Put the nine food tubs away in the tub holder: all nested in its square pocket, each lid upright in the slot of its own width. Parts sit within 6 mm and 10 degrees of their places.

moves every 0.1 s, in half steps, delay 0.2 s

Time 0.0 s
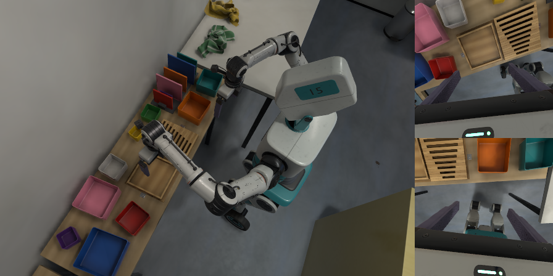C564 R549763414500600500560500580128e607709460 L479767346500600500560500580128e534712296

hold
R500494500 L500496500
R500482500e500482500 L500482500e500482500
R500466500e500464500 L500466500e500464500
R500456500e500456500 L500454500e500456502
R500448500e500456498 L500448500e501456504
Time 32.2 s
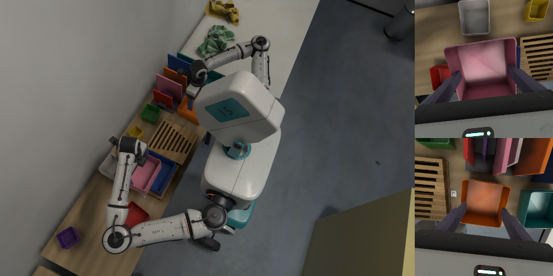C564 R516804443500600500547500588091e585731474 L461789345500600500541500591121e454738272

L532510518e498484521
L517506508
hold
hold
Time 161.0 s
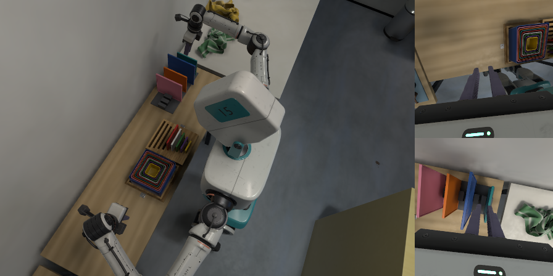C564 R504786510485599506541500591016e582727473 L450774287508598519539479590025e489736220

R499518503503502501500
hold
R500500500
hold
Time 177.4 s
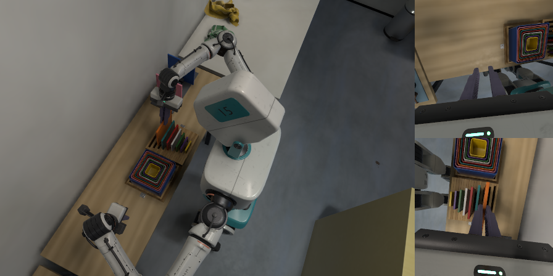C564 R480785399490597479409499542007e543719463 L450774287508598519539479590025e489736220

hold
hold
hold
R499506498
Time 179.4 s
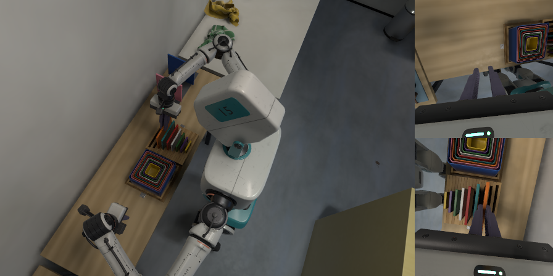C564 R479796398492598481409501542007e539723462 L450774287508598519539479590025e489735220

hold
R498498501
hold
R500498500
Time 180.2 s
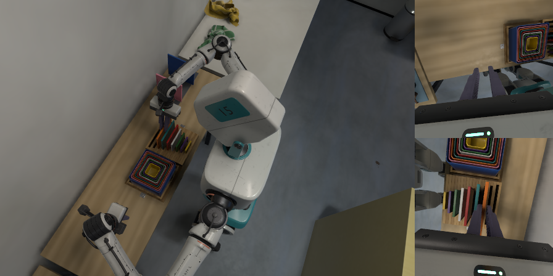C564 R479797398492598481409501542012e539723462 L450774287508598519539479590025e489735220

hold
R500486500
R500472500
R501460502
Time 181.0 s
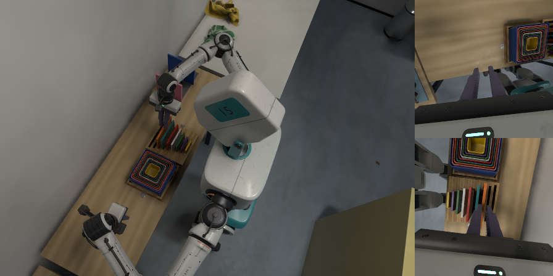C564 R479787400491598482411501546012e541720463 L450774287508598519539479590025e489735220

R500498544500530500500e533494514
R500498548500534500500
R501498550500534500500
R502498552501534502500
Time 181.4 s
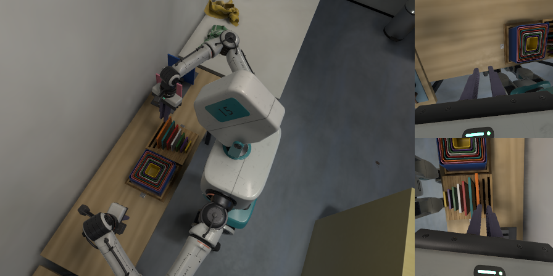C564 R479786409487598484423500564012e548719466 L450774287508598519539479590025e489736220

R502498552501536502500
R502498552500536500500
R502498552500534500500
R502498552501534502500e530496508
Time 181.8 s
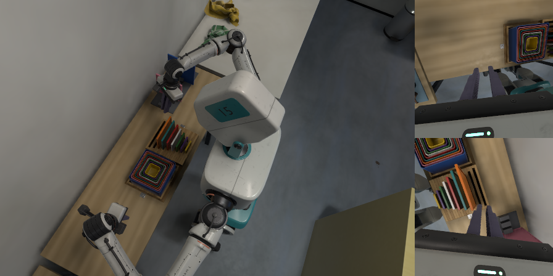C564 R480786421482598488444500583012e555720469 L450774287508598519539479590025e489736220

R502498552501536502500
R502498552500536500500
R503498554500534500500
R503498554500534500500
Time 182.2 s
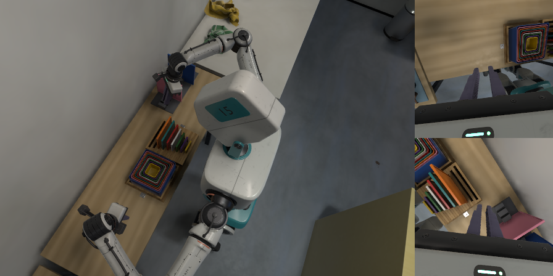C564 R480785432479597493468500595012e562720470 L451774287508598519539479590025e489735220

R502496552501536502500
R502496552501536502500
R504498551500536500500
R504498551500534500500
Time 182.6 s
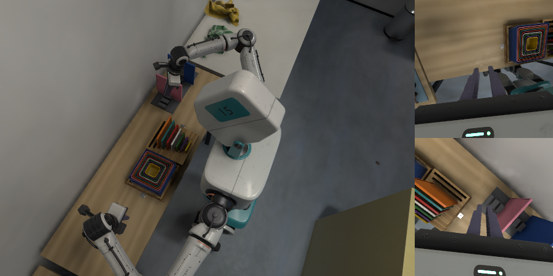C564 R480784444477597499495500600012e566721472 L450774287508598519539479590025e489735220

R503498554501534502500
R503498554503536501500e511494499
R503498549500534500500
R503498545500530500500
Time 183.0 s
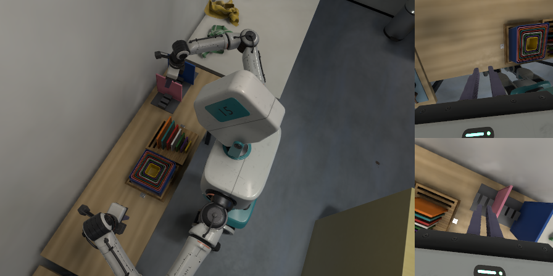C564 R481784456477597506523500597012e569722472 L451774287508598519539479590025e489736220

R504500538500526500504
R503500530501518502500
R500498520503512501500
hold
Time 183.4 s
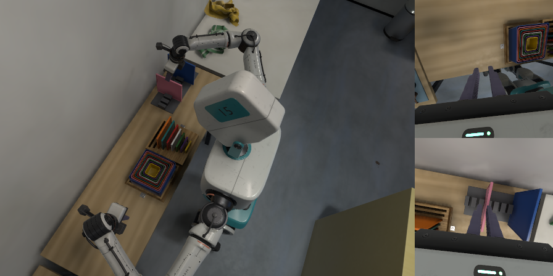C564 R482784465478597510541500591012e570722472 L450774287508598519539479590025e489736220

R501500502500502500500
hold
R500500500
hold
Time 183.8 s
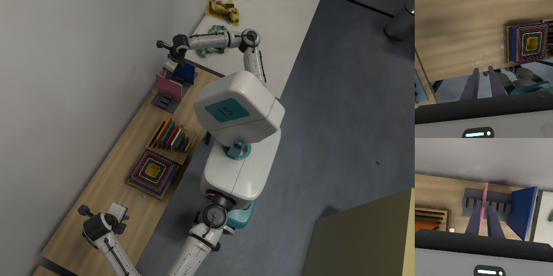C564 R482784466478597511544500590016e570722472 L450774287508598519539479590025e489736220

hold
R500512500
R500524500
R500532500
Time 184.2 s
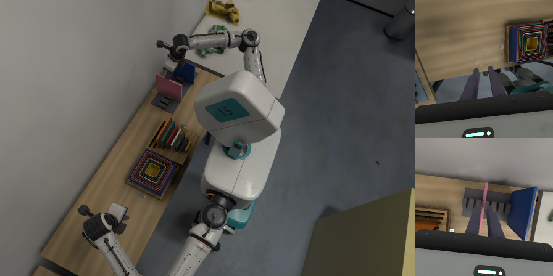C564 R482784466478597511544500590016e570722472 L450774287508598519539479590025e489736220

R499534498
R499532498
R500524500500500500484
R500514500
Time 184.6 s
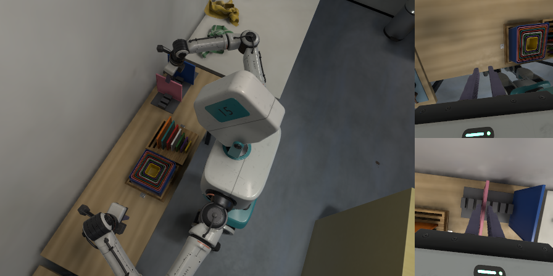C564 R482792466478597511544500590016e570725473 L450774287508598519539479590025e489736220

R500506500
hold
hold
hold
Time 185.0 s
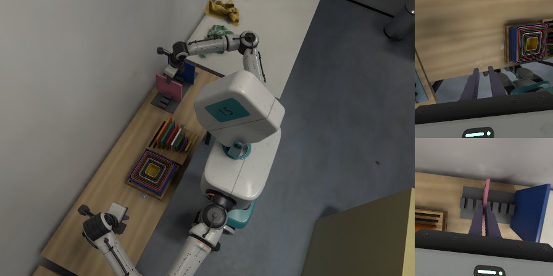C564 R481794466478597511544500590007e570725473 L450774287508598519539479590025e489736220

hold
hold
R500486500
R500468500e501484497
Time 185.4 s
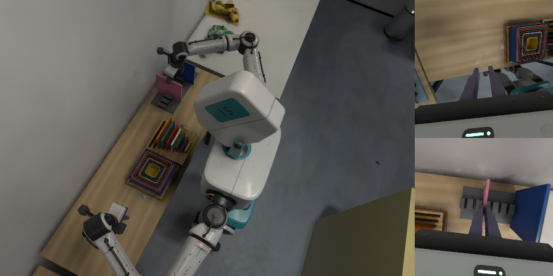C564 R481794466478597511544500590007e570725473 L450774287508598519539479590025e489736220

R500446500e500476496
R499432498500498500500
R498424490500492500500
R497424479500486500500
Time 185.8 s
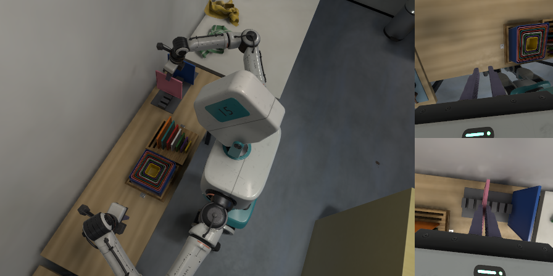C564 R481783465478597510544500590007e570721472 L450774287508598519539479590025e489736220

R496442467500478500500
R494462459500470500500
R494482452500466500500
R493494451500464500500
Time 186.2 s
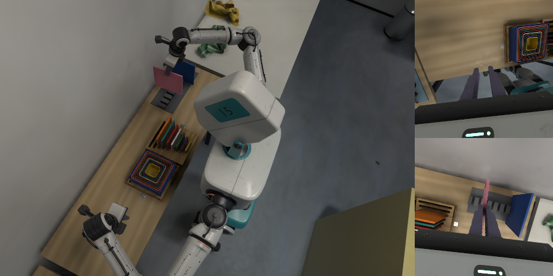C564 R481770459476597507528500596007e569717471 L450774287508598519539479590025e489736220

R493504451500464500500e492492497
R492510449498464501500
R494512448498464501500
R495512450498466501500
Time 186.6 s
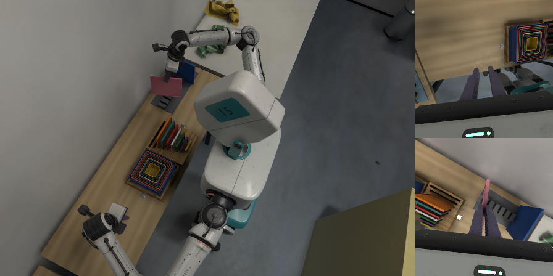C564 R479770447475597500500500600007e566716470 L450774287508598519539479590025e489736220

R495514450500466500500
R495514450500464500500
R495512450498464501500
R495512450498464501500
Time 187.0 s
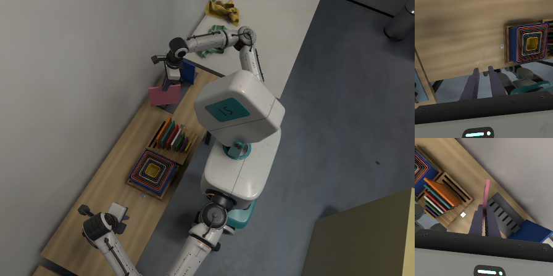C564 R478773436476597493473500596007e563717470 L450774287508598519539479590025e489736220

R495514450499464503500
R495514450499464503500e477498493
R496514449500466500500
R495512450500466500500
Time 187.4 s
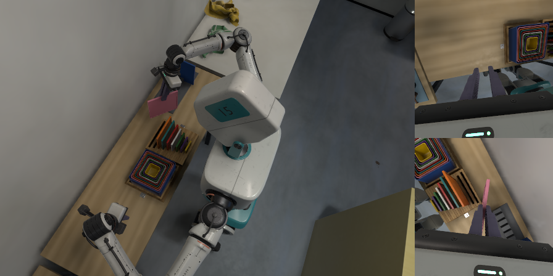C564 R477776425478597486447501585007e558718469 L450774287508598519539479590025e489736220

R495512450498464501500
R495512452498464501500
R497514451498464501500
R495512452499466503500
